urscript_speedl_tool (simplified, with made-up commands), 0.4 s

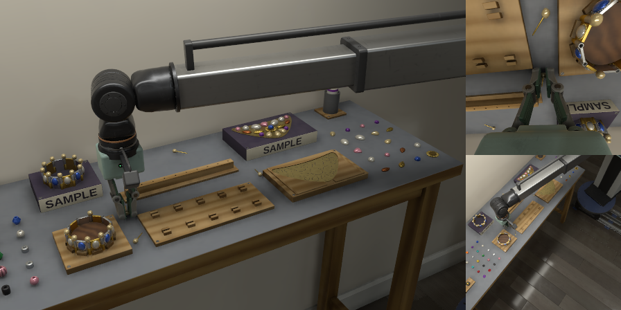R -197 569 791, -1 100 1, -91 0 -41, 8. Base. Camera 1447, 0 50 87, 100 0 0

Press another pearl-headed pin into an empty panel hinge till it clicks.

speedl(in_tool([0.025, 0.022, -0.054, -0.51, 0.90, 0.19]), a=5)
rq_move(255)
set_base([0.000, 0.000, 0.000])
